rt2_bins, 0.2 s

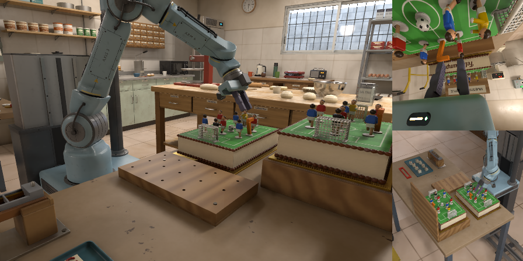R 470 332 147, 56 -3 -83, 3 100 -1, 24. Base. Camera 864 -382 286, -62 73 -27, 76 65 1

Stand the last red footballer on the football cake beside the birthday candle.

0 134 101 142 128 128 128 123 128 128 128
